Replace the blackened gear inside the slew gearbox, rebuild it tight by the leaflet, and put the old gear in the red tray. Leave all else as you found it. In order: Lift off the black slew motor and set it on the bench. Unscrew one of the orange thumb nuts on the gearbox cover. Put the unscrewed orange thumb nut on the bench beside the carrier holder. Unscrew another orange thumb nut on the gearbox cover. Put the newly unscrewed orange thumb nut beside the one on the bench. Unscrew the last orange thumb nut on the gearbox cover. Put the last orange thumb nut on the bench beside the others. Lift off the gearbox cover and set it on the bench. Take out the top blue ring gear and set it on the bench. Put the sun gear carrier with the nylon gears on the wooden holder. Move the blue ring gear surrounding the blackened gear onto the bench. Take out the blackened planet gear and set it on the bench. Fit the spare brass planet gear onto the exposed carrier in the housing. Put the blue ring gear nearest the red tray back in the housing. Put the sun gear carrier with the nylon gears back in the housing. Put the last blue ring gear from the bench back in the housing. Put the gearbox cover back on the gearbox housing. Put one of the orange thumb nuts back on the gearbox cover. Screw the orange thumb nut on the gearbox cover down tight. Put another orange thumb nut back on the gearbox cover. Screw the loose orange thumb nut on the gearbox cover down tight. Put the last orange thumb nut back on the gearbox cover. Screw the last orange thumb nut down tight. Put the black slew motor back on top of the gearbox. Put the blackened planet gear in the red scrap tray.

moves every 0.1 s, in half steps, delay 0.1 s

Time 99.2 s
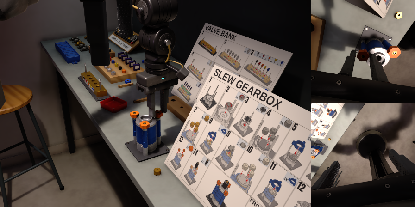C528 R484540354500600500483500401110e476463290 L498621455500600500409500458031e461523493

L498500499500616500500
L498500499500612500500e501488496
L500500500500596500500
L500498500500572500468
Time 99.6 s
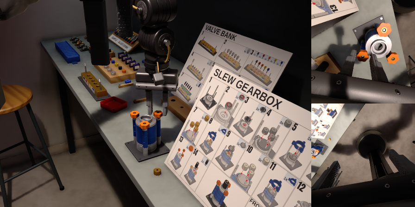C528 R484540354500600500483500401110e475463290 L498622455500600500407500537031e461522492

L500498500500538500500
hold
hold
hold
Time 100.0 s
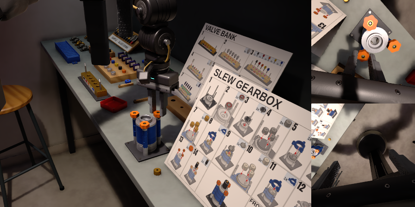C528 R484540354500600500483500401110e475463290 L498621455500600500419500558024e461521492

hold
hold
L500500500500454500500
L500500500500408500500
L500500500500386500500e500508503
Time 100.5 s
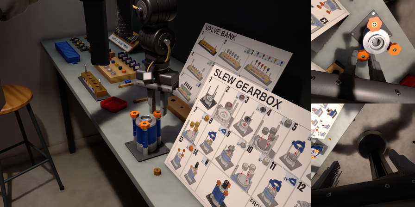C528 R484540354500600500483500401110e475463290 L498621455500600500405500530024e460522493

L500500500500384500500
L500500500500382500500
L500500500500382500500e497508503
L500500500500382500500
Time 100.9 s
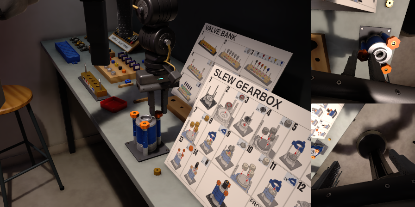C528 R484540354500600500483500401110e476463290 L498621455500600500414500449024e460524493

L500500500500384500500
L498500499498384499500e497506503
L498500499498386499500
L498500499500384500500
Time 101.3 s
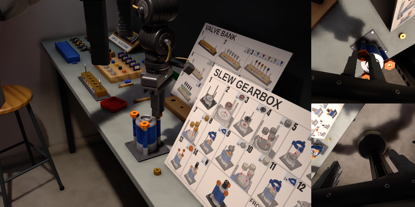C528 R484540354500600500483500401110e476462290 L498621455500600500479500402024e460525494

L498500499500384500500
L498500499500382500500e496506505
L498500499500382500500
L498500499499384502500
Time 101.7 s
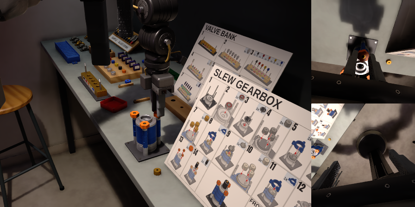C528 R484540354500600500483500401110e476463290 L498621455500600501559500419024e460527494

L498500499497382500500e497506500
L498500499498384499500
L498500499500386500500
L498500499500384500500
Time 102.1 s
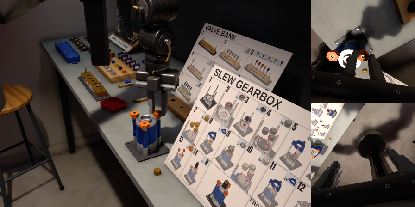C528 R484540354500600500483500401110e475463290 L498621455500600500599500490024e459529494

L498500499500384500500e499508502
L498500499500382500500e501498498
L500500500500384500500e503486497
L500500500500386500500
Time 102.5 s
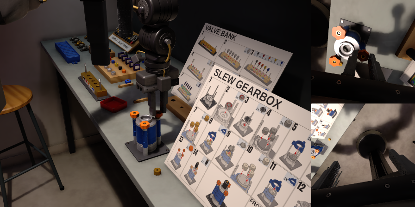C528 R484540354500600500483500401110e475463290 L498621455500600500574500567024e459529494

L500500500500388500500
L500500500500406500500e499506502
L500500500501428498510
L500500500501460498507
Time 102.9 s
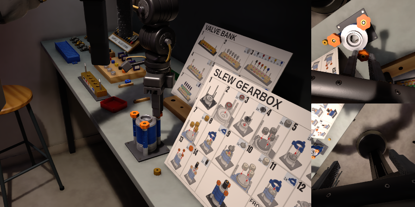C528 R484540354500600500483500401110e475463290 L498621455500600500516500599024e459529495

L500500500500484500500
hold
hold
hold
hold
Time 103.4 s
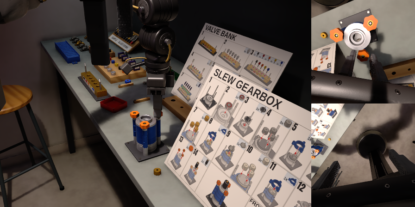C528 R484540354500600500483500401110e475463290 L498621455500600500509500600031e459530495

L500500500500546500500
L500500500500594500500e503490497
L500500500500616500500
L498500499500616500500
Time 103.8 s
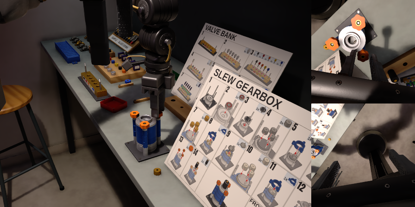C528 R484540354500600500483500401110e475463290 L498621456500600500558500581031e459528494

L498500499500616500500e501490498
L500500500500618500500
L500498500500618500500
L500500500500616500500
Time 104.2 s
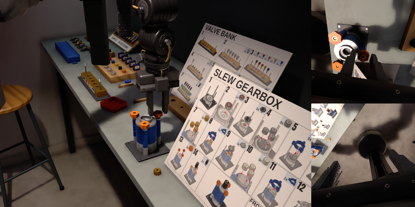C528 R484540354500600500483500401110e476463290 L498621455500600500599500512031e460527494

L500500500500616500500e501488498
L500500500500618500500
L500498500500618500500
L498500499500616500500
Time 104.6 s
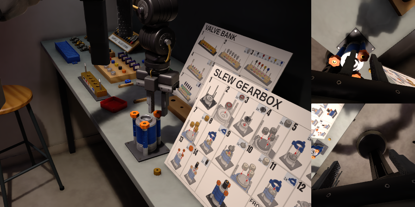C528 R484540354500600500483500401110e476463290 L498621455500600500575500434031e460525494

L500500500500616500500e503490497
L500500500500616500500
L501498498500616500500
L498500499500614500500e503490497
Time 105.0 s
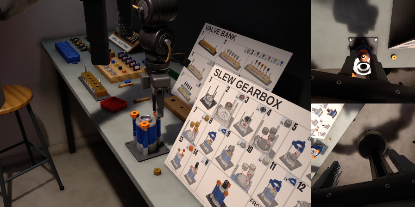C528 R484540354500600500483500401110e476463290 L498621455500600500502500400031e460524493

L500500500500616500500
L500500500500616500500e497508503
L500500500500616500500
L500500500500616500500
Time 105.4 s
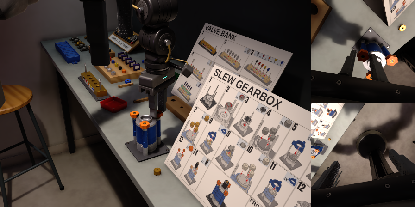C528 R484540354500600500483500401110e476463290 L498621455500600500427500432031e460524493

L500500500500616500500e503490497
L500500500500616500500
L501500498500616500500
L500500500500614500500e497508503
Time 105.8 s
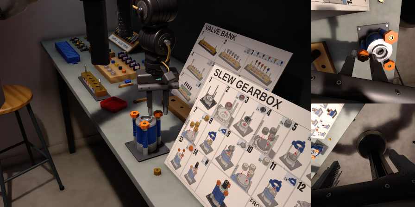C528 R484540354500600500483500401110e476463290 L498622455500600500400500509031e461523493

L500500500500602500500
L499500502500586500469
L500500500500550500500
hold
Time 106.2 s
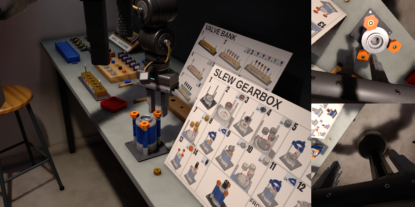C528 R484540354500600500483500401110e476463290 L498622455500600500422500563025e460523493

hold
hold
hold
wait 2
L498498499500454500500
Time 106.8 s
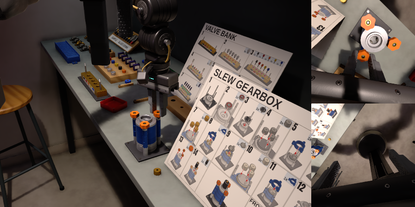C528 R484540354500600500483500401110e476463290 L498622455500600500422500563024e460523493

L498498499500408500500
L498498499499386502500
L498498499499384502500e499504502
L498498499500382500500
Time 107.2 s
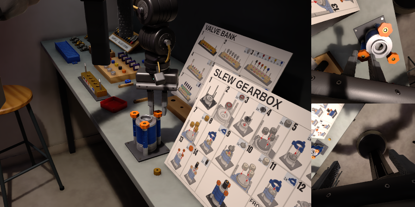C528 R484540354500600500483500401110e476463290 L498622456500600500400500495024e460525494

L498498499500384500500
L498498499500384500500
L498498499500384500500e499504502
L498496499500384500500
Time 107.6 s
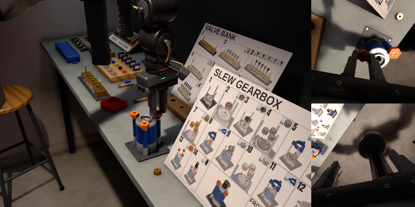C528 R484540354500600500483500401110e476463290 L498622455500600500437500423024e459527494

L500496500500384500500
L500496500498384499500
L500496500498382499500e498502499
L500496500500384500500
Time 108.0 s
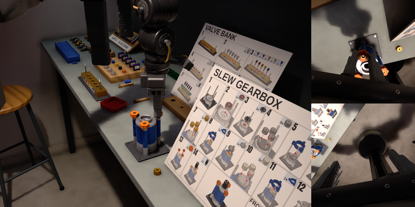C528 R484540354500600500483500401110e475463290 L498621455500600500515500401024e459528494

L500496500500384500500
L500496500498382499500
L500496500498386499500
L500496500500384500500e501490498
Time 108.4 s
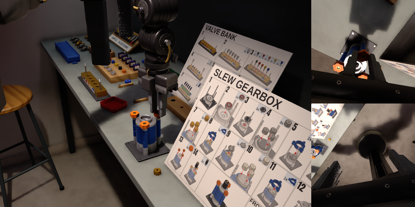C528 R484540354500600500483500401110e475463290 L498621455500600500583500444024e459530495

L500494500500382500500e503484497
L500494500498384499500
L500494500500384500500e499498502
L500494500500382500500
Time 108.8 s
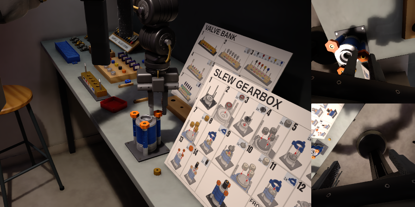C528 R484540354500600500483500401110e475463290 L498621455500600500597500525024e459529495

L500494500501384498500
L500494500500384500500e497498503
L498496499500388500500e501484498
L498498499500400500500
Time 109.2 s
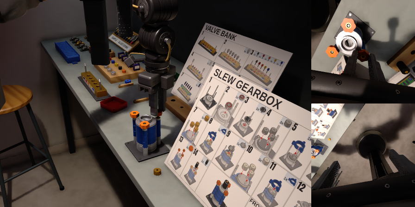C528 R484540354500600500483500401110e476463290 L498621455500600500547500588024e459528495

L498500499500416500500
L500500500500448500500
hold
hold
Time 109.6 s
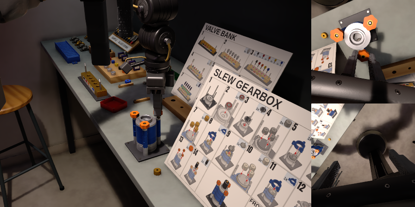C528 R484540354500600500483500401110e476463290 L498621455500600500509500600024e459529495

hold
L500476500500518500500e496480502
L503456503500542500500e494454498
L509460511500574500500e497452495
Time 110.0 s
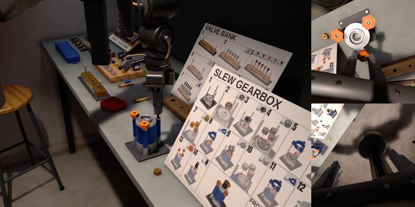C528 R484540354500600500483500401110e476463290 L499616456501600500522500597024e458525495

L517482520502600501500e502472494
L530512530500612500500
L540538539500616500500
L544552545500616500500
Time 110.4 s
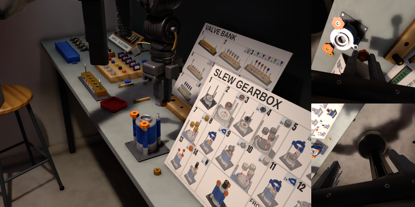C528 R484540354500600500483500401110e476463290 L504618461500600500584500554024e460523493

L545552546501616498500
L544552545501618498500
L543552542501620498500
L537558537501618498500e525538482
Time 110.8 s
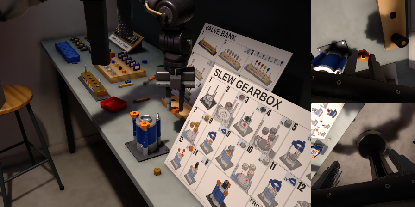C528 R484540354500600500483500401110e476463290 L513628471499600500596501474024e465528490

L530564530501616498500e520552486
L520568520500608497500e515550489
L509566511500596497500e512548492
L503552503501560498500e509540492
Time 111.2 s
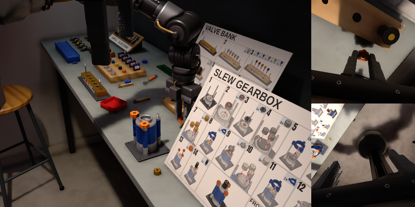C528 R484540354500600500483500401110e476463290 L518642475500600500550500414024e469538487

L501534498
L500516497
hold
hold
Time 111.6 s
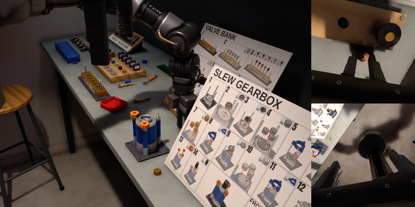C528 R484540354500600500483500401110e476463290 L518646475500600501542501409024e469541486

hold
L500502500500500500510
hold
hold
hold
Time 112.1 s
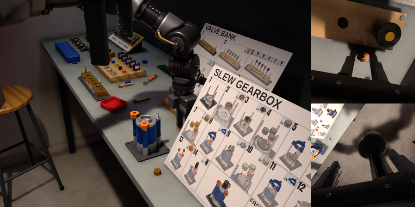C528 R484540354500600500483500401110e476463290 L518647475500600501542500409034e469541486

L500486500500508500500
L498460499500522500500
L498432499500550500500
L497410500500582500500e483444514
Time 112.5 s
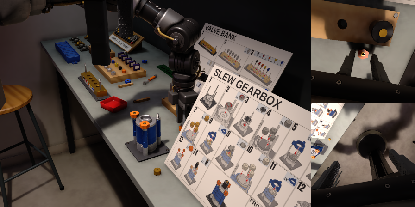C528 R484540354500600500483500401110e476463290 L518640475500600500526500403034e468536488

L493406496500606500500e481442513
L478416489499614502500e474442515
L456436478500616503500e464458524
L432458466502614501500e456478531
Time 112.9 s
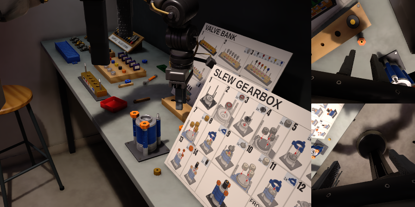C528 R484540354500600500483500401110e475463290 L513623473500600500449500414034e462525492

L418474457500614500500e453480531
L409482452500616500500
L409482452500614503500
L408482454500612503500
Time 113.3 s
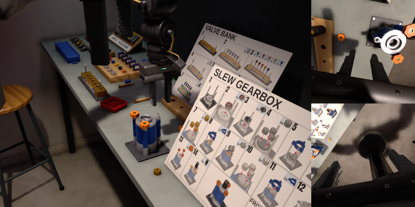C528 R484540354500600500483500401110e476463290 L496618464501600500402501479034e453521497

L418494457500612503500
L433512465499608502500e485504508
L458526478499582502500
L482530490499544502500
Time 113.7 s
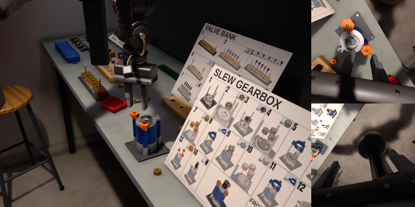C528 R484540354500600500483500401110e475463290 L482619457501600500413500549034e449522500

L494524498500516500465
L500512500500502500500
hold
hold
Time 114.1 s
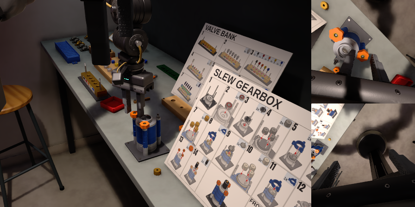C528 R484540354500600500483500401110e475463290 L482622456500600500417500555025e450524499

hold
hold
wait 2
L498500499500452500500
L498500499500406500500
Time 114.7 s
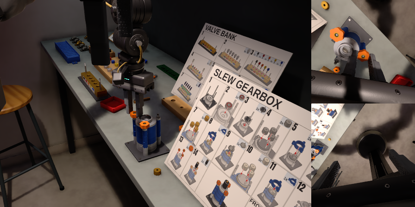C528 R484540354500600500483500401110e475463290 L482622456500600500411500545024e450524499

L498500499500384500500
L498500499500386500500
L498500499500384500500
L498500499500384500500e500498503
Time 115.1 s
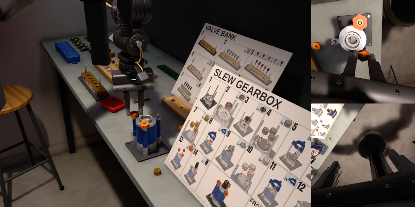C528 R484540354500600500483500401110e475463290 L482622456500600501407500464024e450526500

L498500499498384499500
L498500499498382499500
L500500500500384500500
L500500500500386500500e500498500
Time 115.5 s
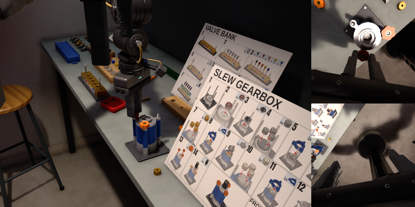C528 R484540354500600500483500401110e476463290 L481622456500600500463500407024e450526500

L500500500500382500500
L500500500500384500500
L500500500500384500500e499500502
L500500500500382500500
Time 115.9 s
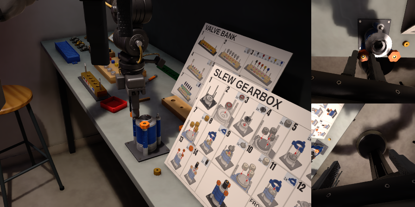C528 R484540354500600500483500401110e475463290 L481622456500600500544500410024e450526500

L500500500498382499500
L500500500498382499500e497498503
L500500500498384499500
L500500500500384500500
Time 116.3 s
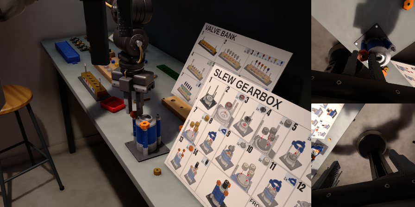C528 R484540354500600500483500401110e476462290 L482622456500600500596500473024e450526500

L500498500500384500500
L500498500498384499500
L500500500498384499500e497498500
L500500500500382500500
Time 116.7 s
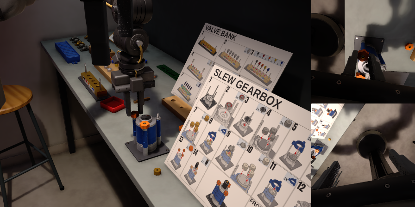C528 R484540354500600500483500401110e476463290 L482622456500600500585500553024e449527501

L500500500500382500500
L498500499500388500500
L498500499500418500500
L498500499500454500510
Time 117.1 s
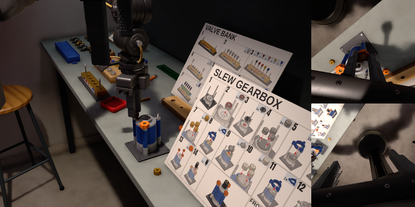C528 R484540354500600500483500401110e476463290 L482622456500600500526500597024e449528501

L498500499500480500507
hold
hold
hold
